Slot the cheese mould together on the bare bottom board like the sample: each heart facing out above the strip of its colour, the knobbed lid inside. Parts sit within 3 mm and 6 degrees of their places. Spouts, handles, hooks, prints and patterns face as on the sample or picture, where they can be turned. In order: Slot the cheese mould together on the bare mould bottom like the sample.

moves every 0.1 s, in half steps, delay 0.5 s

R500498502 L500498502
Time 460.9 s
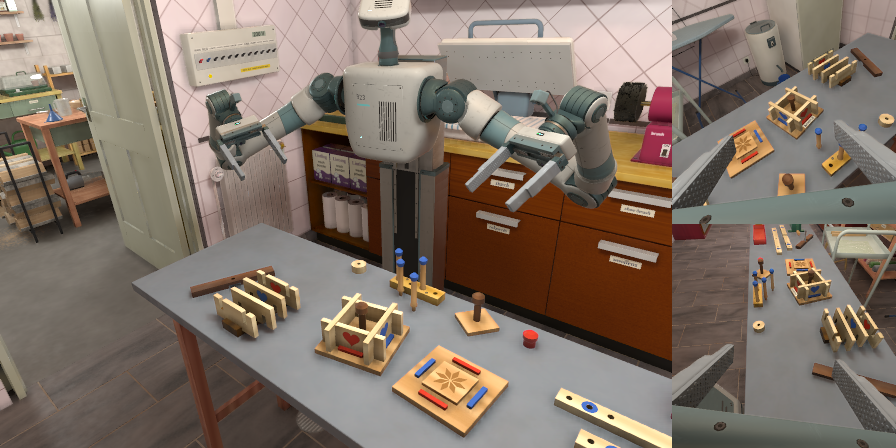C526 R442604569551562441419511442128e393619671 L572594473424558471468506595128e660617539

hold
R500494502
R500490504e500492500 L500498504e498498504
R500484504e500486500 Le497496506
R500478504e502480500 Le497494510
R500474502e502476500 Le495494512
R500470502e500472498 Le495492514
R500466502e500468500 L502500502e495492516
R502462502e500464500 Le494490518
R502456502e500458500 Le492488519
R502452504e500456500 Le492484521
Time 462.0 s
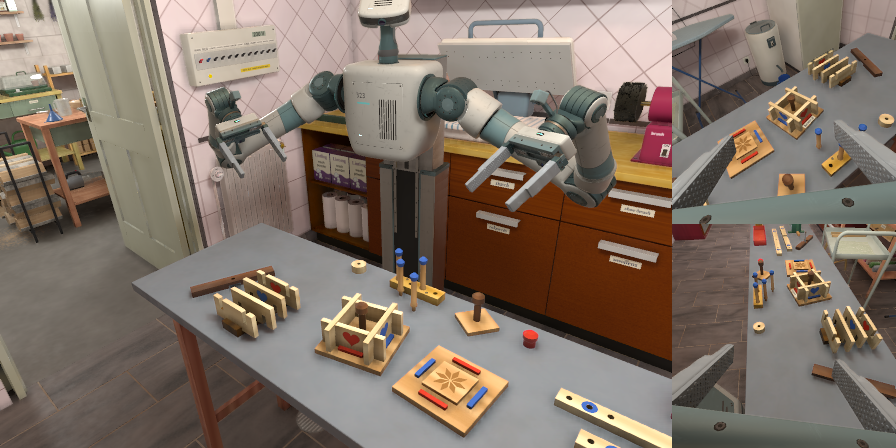C526 R442601569551562441419511442128e393616671 L572594474424558471468506595128e659617540

R500450504e500452500 Le492484523
R500448504e500450498 Le492482525
R500446502e500448498 Le492480525
R500442502e500446496 Le490478525
R500442502e500444498 L500500502e489478527
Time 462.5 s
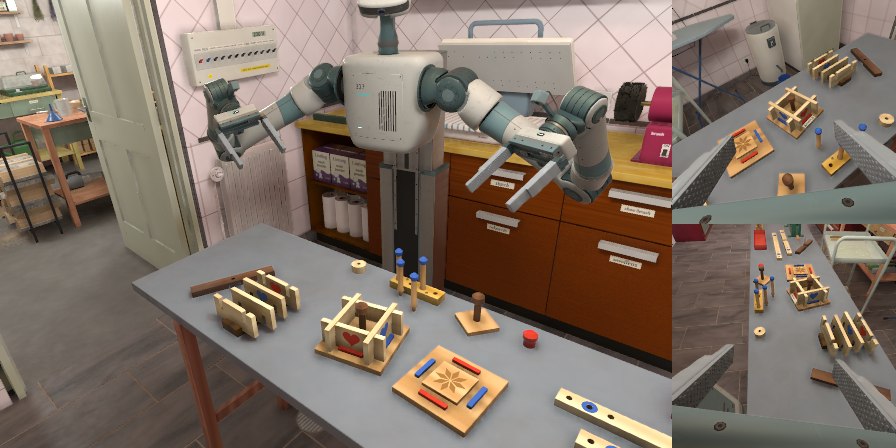C526 R442593569551562441419511442128e393607670 L572594473424558471469506595128e658614544

R500440502e500444498 Le489476527
R500440502e500444498 Le489474527
R500440504e500444498 Le489474527
R500440504e500444498 Le489472527
R500442504e500444498 Le489472527
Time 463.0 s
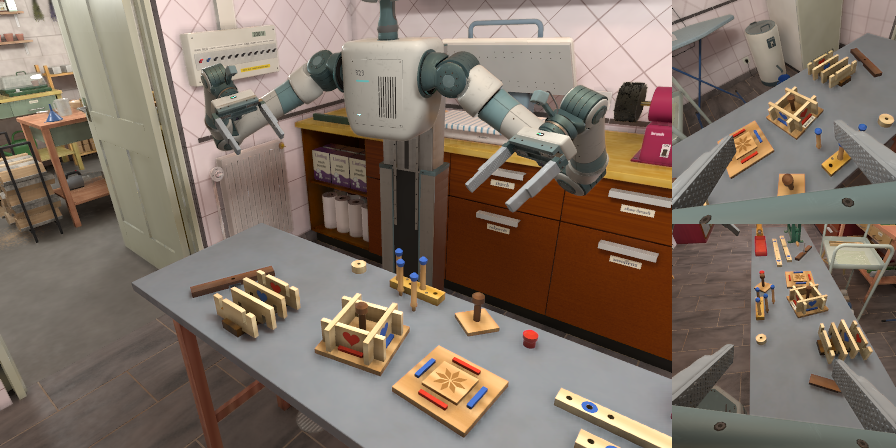C526 R442582569551562441419511442128e393596670 L572594473424558471469506595128e656610549

R502442502e500444498 Le490470525
R502444502e500446500 Le488470525
R502448502e502448500 Le488468525
R500450502e502450502 L502498504e488468525
R500454504e502454502 Le490470521
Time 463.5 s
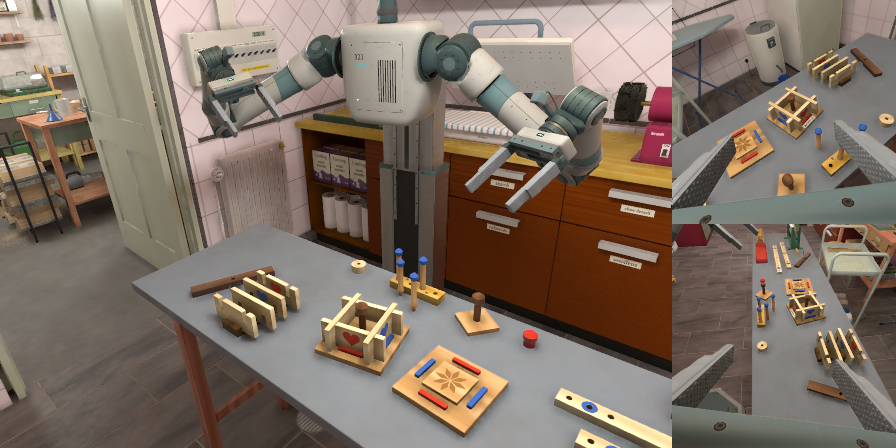C526 R442571569551562441419511442128e393587670 L572595473424558471469506595128e654606554

R500456504e500458500 L500496504e490474517
R500462504e500464500 L500496502e491476513
R500466502e500468498 Le491480511
R500470502e500472498 Le493482509
R502474502e500478498 Le495484508
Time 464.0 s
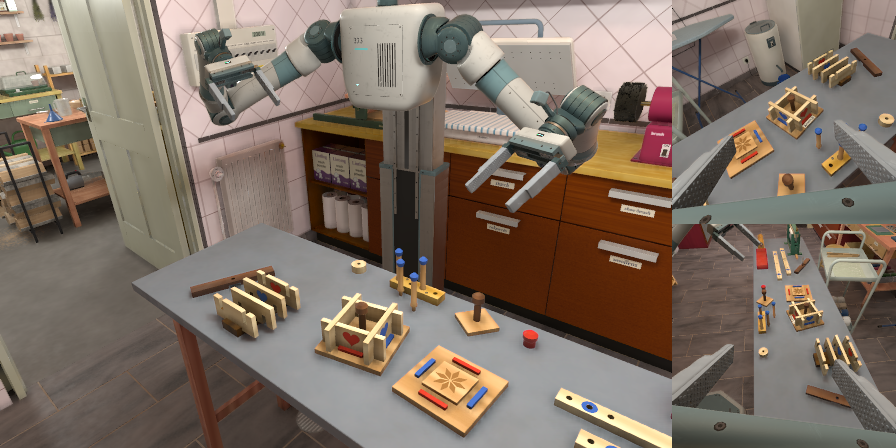C526 R442559569551562441419511442128e393573671 L572595474424558471469506595128e651599561

R502480502e500482498
R502484502
hold
hold
hold
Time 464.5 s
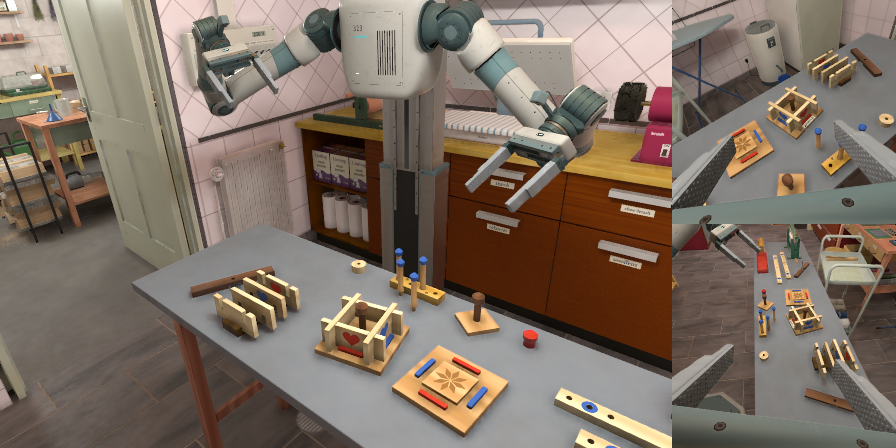C526 R442552569551562441419511442128e393567671 L572595474424558471468506595128e650595564

hold
B503502500
B510508500
B520516500
B529524500
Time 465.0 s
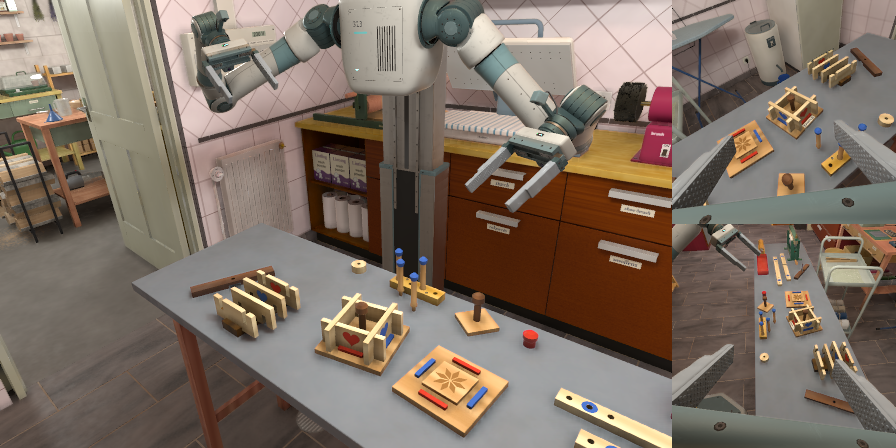C526 R442550569551562441419511442128e393565670 L572595474424558471468506595128e650594565

L503504490 B537530500
B544535500
B550540499
B553543499
B554544500
B554543500
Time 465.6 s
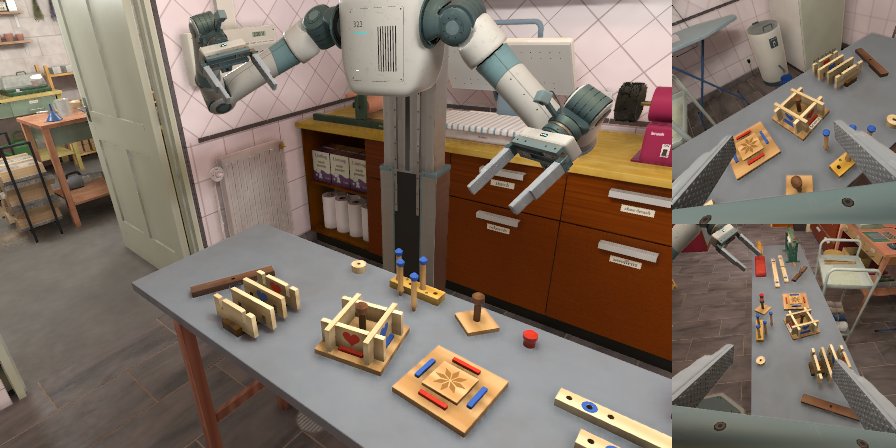C526 R442549562551562440419511442128e393565662 L572594466424558471468506595128e650594556

B552542500
B548539499
B543535500
B537529500
B529523500
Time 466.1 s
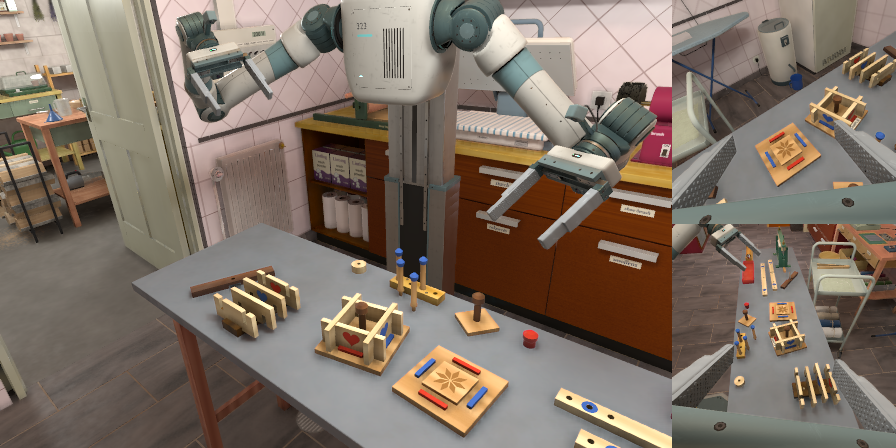C526 R443550524551562441419512442128e394565623 L574594429424558471469506595128e651593516

B519515500
B509508500
hold
hold
hold
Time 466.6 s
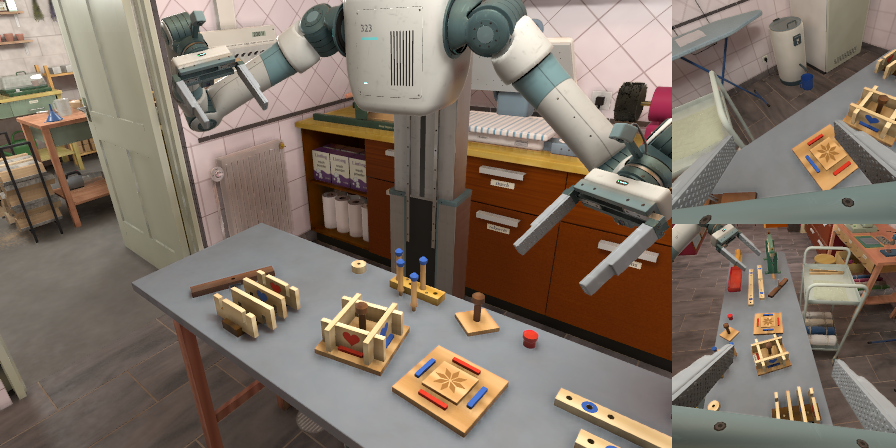C526 R444550497551562441419512442128e395565600 L575595402424558471469506595128e652593493

hold
hold
hold
hold
hold
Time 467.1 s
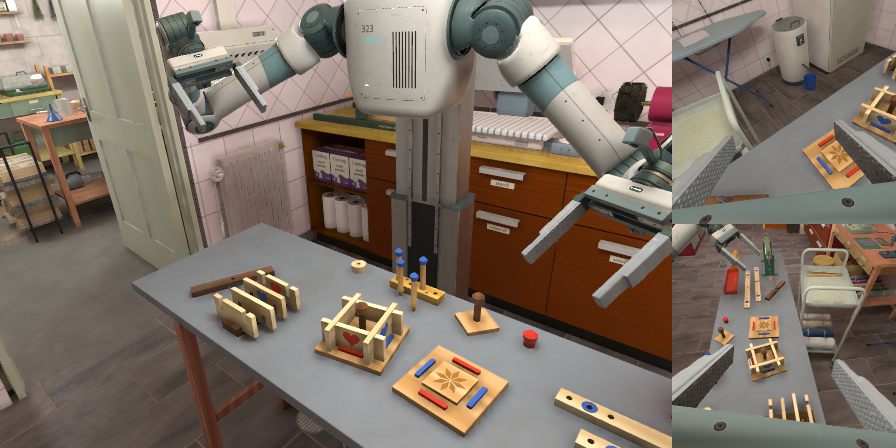C526 R445549492551562440419511442128e395565594 L575594396424558471469506595128e653593487

hold
hold
hold
hold
L493500509500502500500
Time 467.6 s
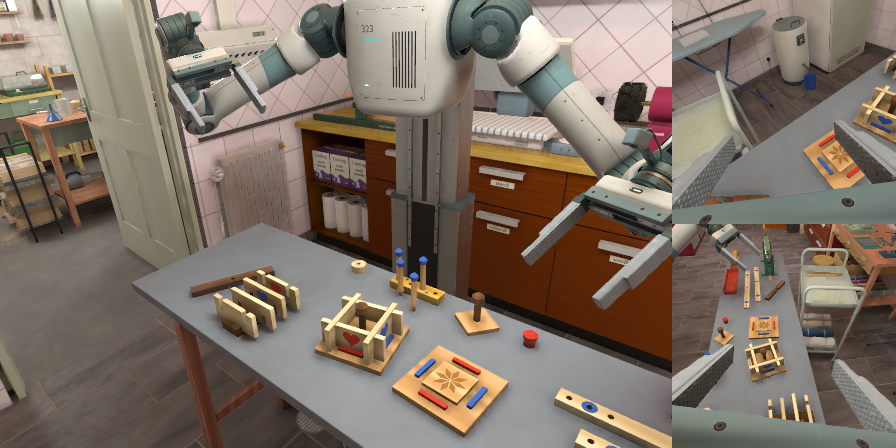C526 R445550491551562441419511442128e396565593 L575594395424558471469506595128e653593486

L482502518500504500500
L467506531500508500500
L450510541500512500500
L432516558500516500500
L417520568502520500500
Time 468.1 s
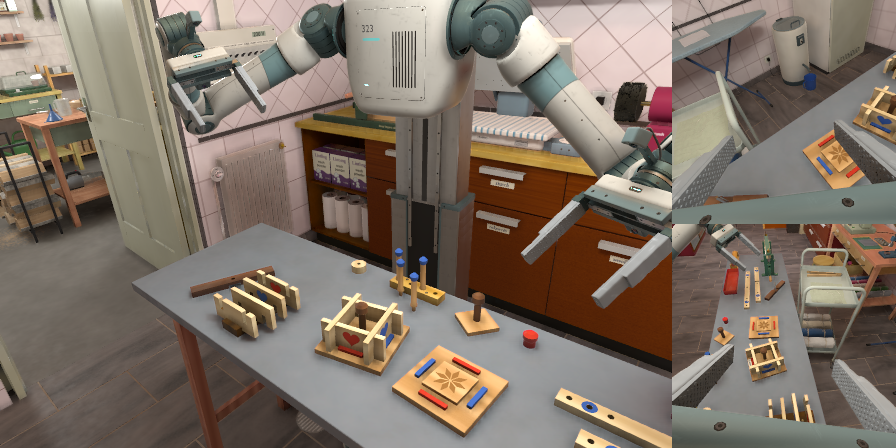C526 R444550491551562440419511442128e396565593 L575594396424558471469506595128e652593486

L404524581502524500500e470524501
L397526587502526500500e464526497
L393528590502528500500e458528496
L393528590502528500487e458526494
L393528590502528500500e455526492
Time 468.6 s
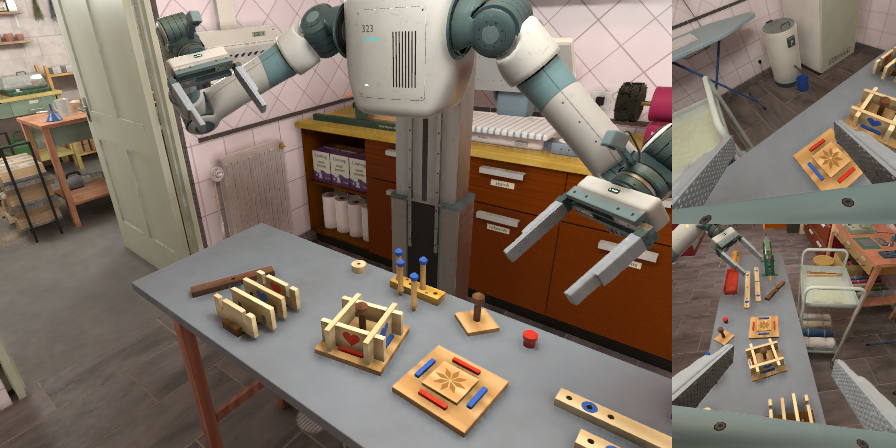C526 R445550492551562440419511442128e396565593 L567596402422558476474506597128e651595487

L393530590502526500486e451528491
L393530590500526500500e445530489
L395530590500526500485e439532488
L395530590502528500500e433532488
L395532590502528500485e427530489
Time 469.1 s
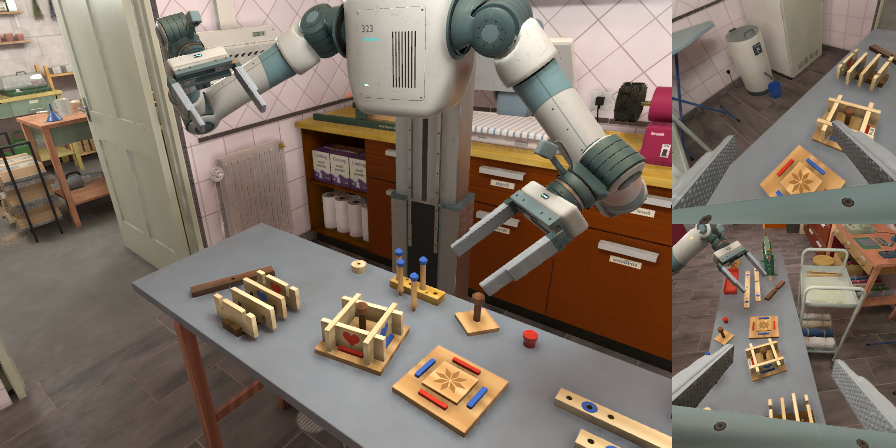C526 R444550492551562440419511442128e396565593 L544603421419559493494504600115e642601487

L395532590502528500500e423530491
L397534591502526498485e420530494
L399534589502526498500e416528494
L399536589500526500485e414526496
L399538587500526500500e412526500
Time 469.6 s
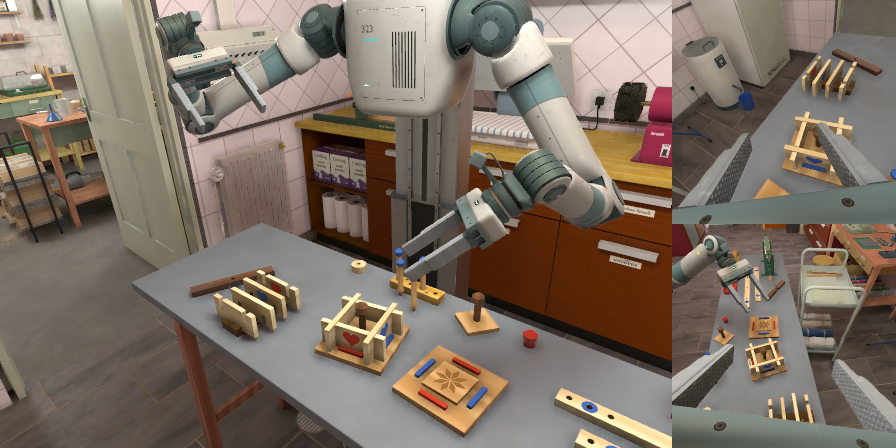C526 R444550492551562440419511442128e395565593 L523609438419559507511504599086e633606486

L399540587500526500485e407524501
L399540587502526498500e405520503
L399542587502526498500e405516505
L402544585500526498500e405514507
L404546583500526500500e407510509
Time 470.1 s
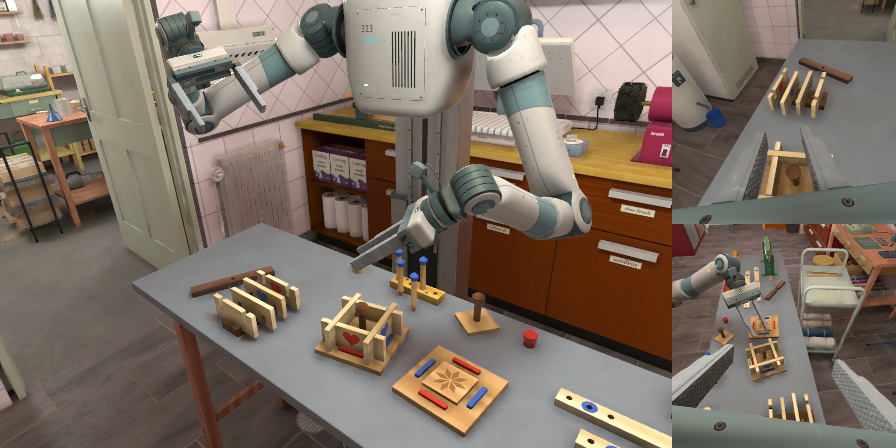C526 R444550492551562440419511442128e396565593 L499618458423559525532502595041e613614485

L406550581500524500500e407508511
L408554580500524500500e409504511
L417556574500522498500e414502512
L427554565500520498500e425500511
L443552553500514500500
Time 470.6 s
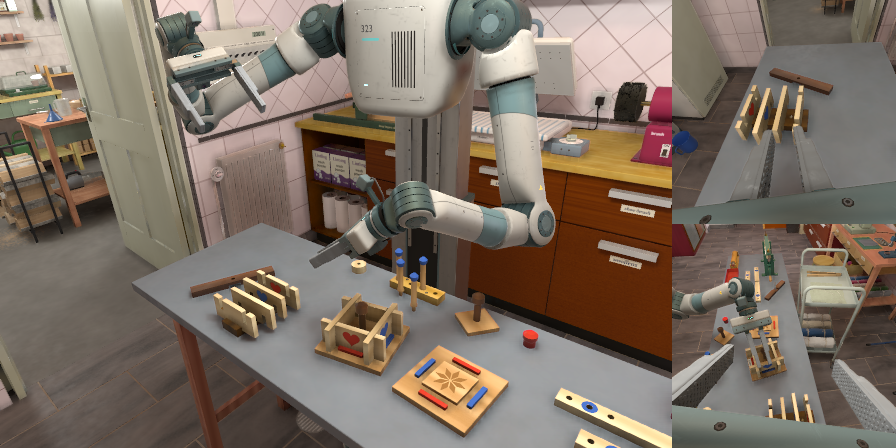C526 R444550492551562440419511442128e396565593 L480626474429560538548501588026e597617486

L456546540500510500500
L471538527500508500500
L482528516
L491516507
L498506504
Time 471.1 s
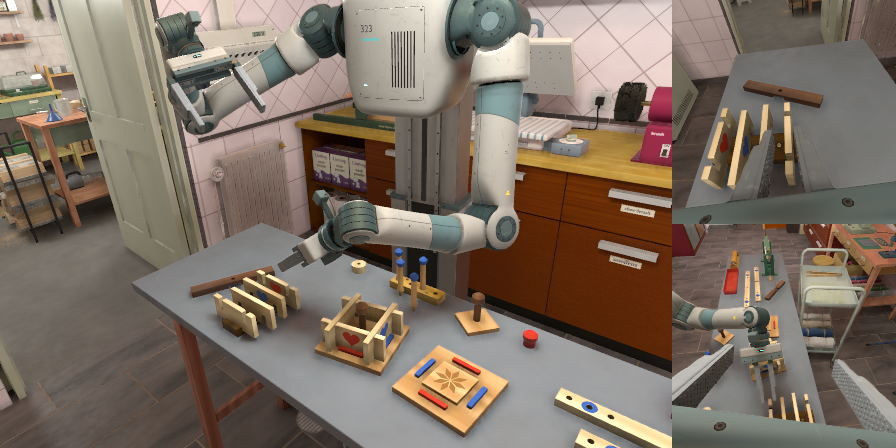C526 R444550492551562440419511442128e396565593 L460637491437560550563500578026e579618489

hold
hold
hold
hold
L504496500
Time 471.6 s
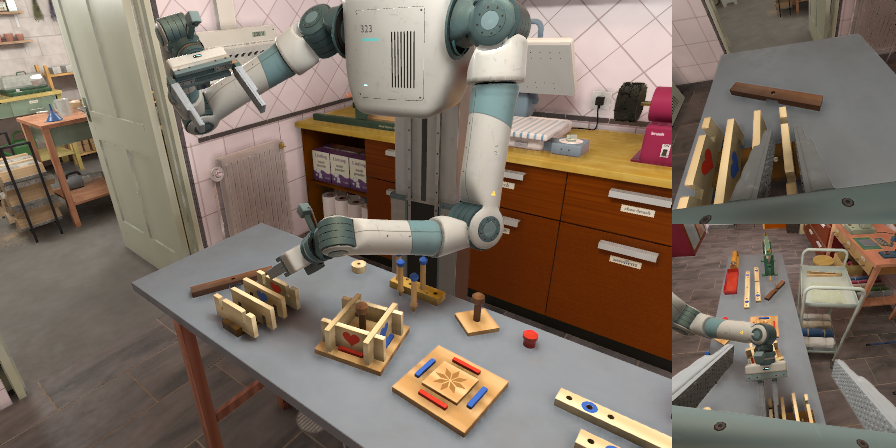C526 R444550492551562440419511442128e395565593 L453645496441560554567500574026e572618490

L506496501
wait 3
L502504500
L500512502
L495524506
L491534511
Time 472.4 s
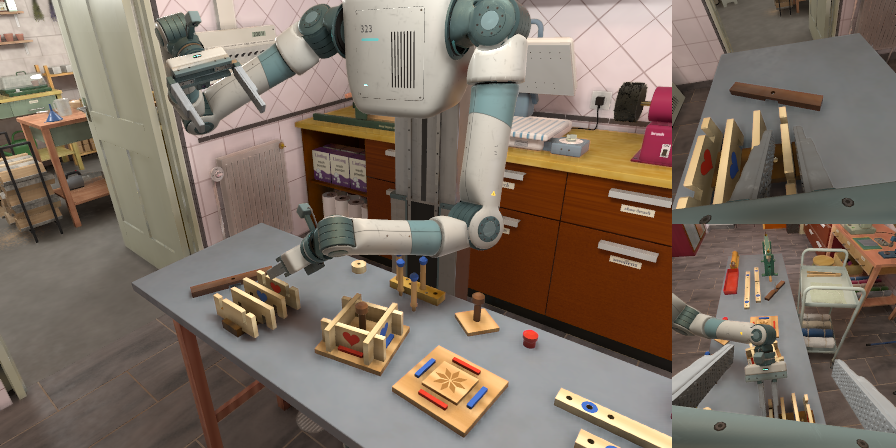C526 R444550492551562440419511442128e396565593 L454645497440560554567500574026e573618491

L489538513
L489538515e484502517
L491532513e484502517
L491524511
L493516509
L495510506
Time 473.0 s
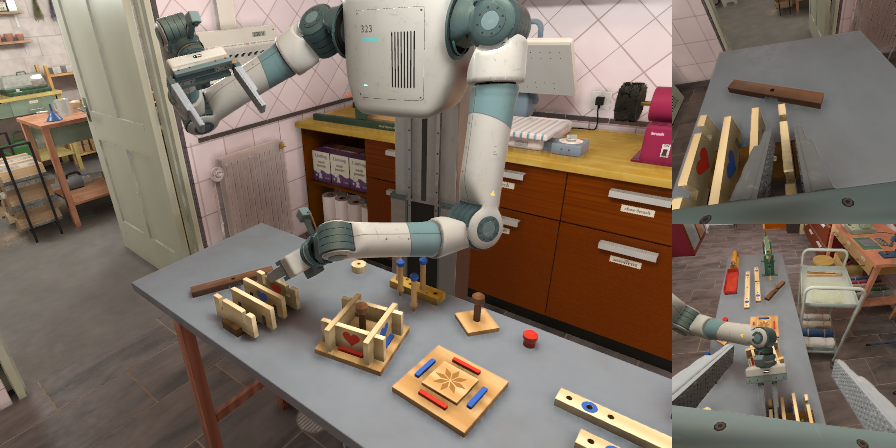C526 R444550492551562440419511442128e396565593 L453649497441560554567500574026e572618491

hold
hold
hold
L502498500500500500474
hold
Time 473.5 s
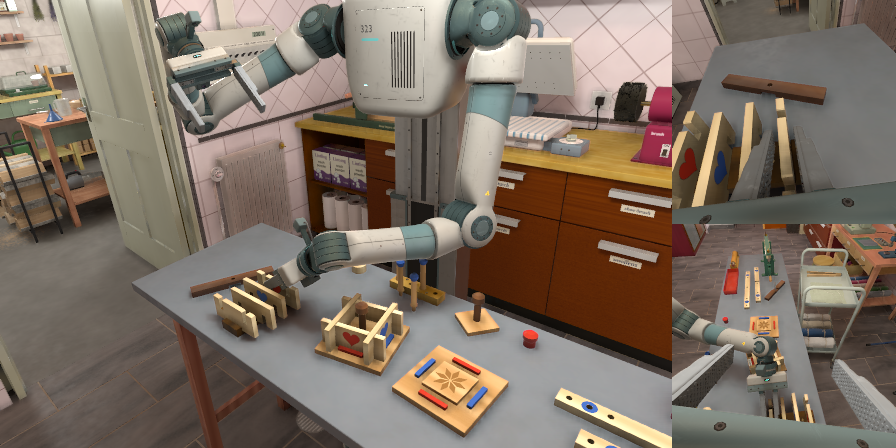C526 R444550492551562440419511442128e395565593 L450656500441560554567500574026e569618494

hold
hold
hold
hold
L502488500
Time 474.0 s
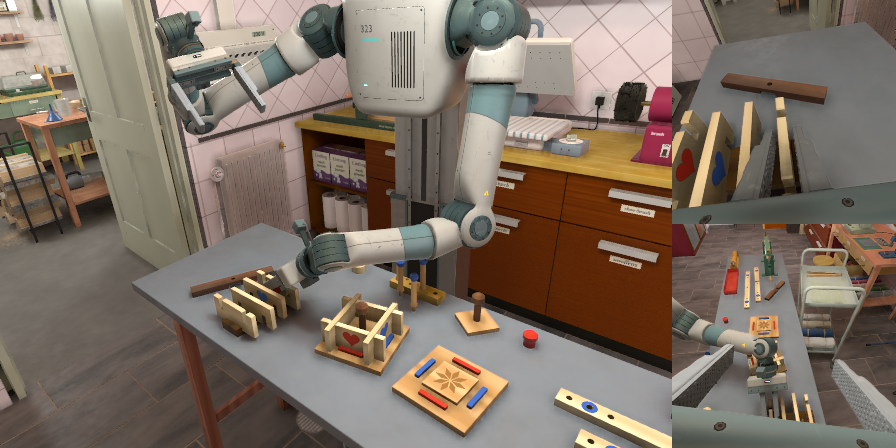C526 R444550492551562440419511442128e395565593 L450656500441560554567500574011e569618495

L502476500
L502456500
L504438500
L506414497e493494485
L511400491e492492479
L531398469e505490464
L553412447e523488450
L577436425e544488440
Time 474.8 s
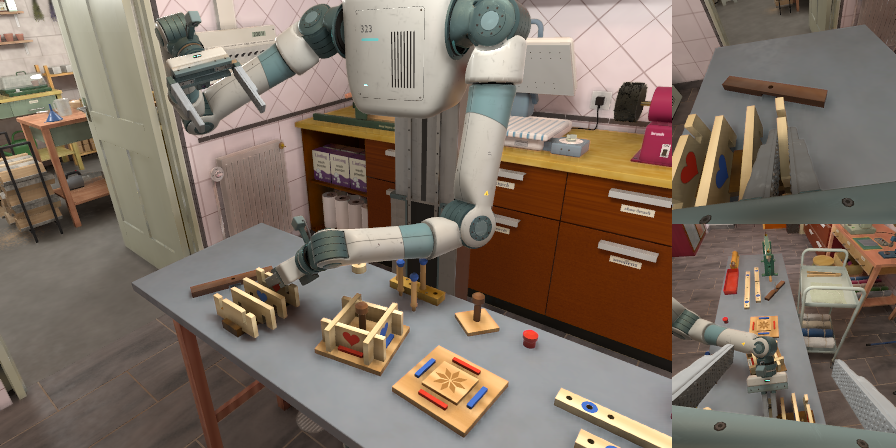C526 R444550492551562440419512442128e396565593 L449652500441560553567500574011e569618493

L591458412502504500500e556486439
L595476405e564484440
L596486403e566482442
L596494403500502500500e567480446
L595498405e567478448
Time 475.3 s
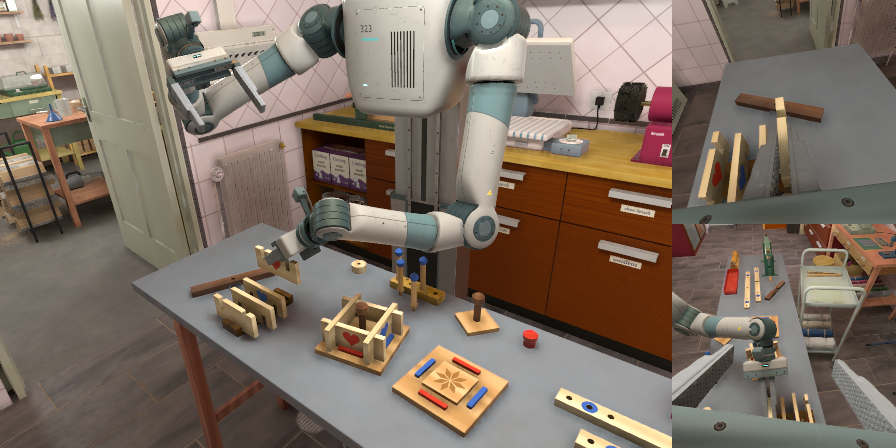C526 R444550492551562440419512442128e396565593 L455633494441560553567500575011e573616486

L598498403500502500500e567476452
L598500403500502500500e563474452
L598498401e561470454
L596498403500502500500e557468453
L596498403e553466455
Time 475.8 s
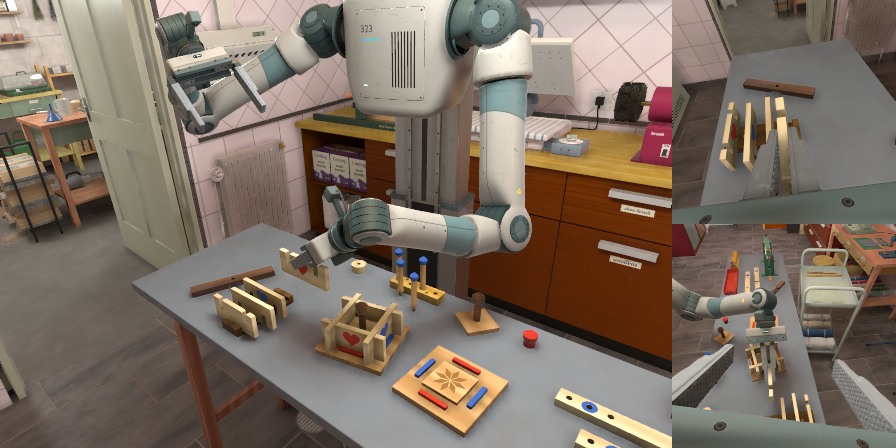C526 R444550492551562440419511442128e396565593 L472629476441560555568500573011e584614477

L596500403500502500500e548466456
L598500403498502500500e546464456
L597500405e542462456
L597502405498504500500e536460455
L595504405e528460456
